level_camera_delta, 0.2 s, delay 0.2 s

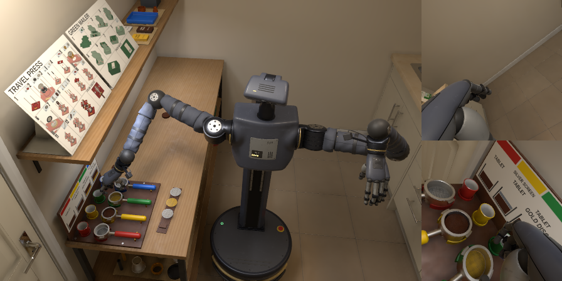R -504 1350 1145, 0 100 1, -92 0 -39, 38, tips 15 10 114, 15 83 115, 6 44 74, -10 40 66, -21 39 59. L 543 956 815, 0 100 0, 12 0 99, 96, tips 15 12 123, 21 -106 124, 4 -106 125, -13 -107 122, -28 -104 102. Base. Camera 1440, -1 66 75, 100 1 0

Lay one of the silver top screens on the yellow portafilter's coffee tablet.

R502481499500494500494t500506499i500495499m500500499r500500499l500500500 L500500500 B500500500
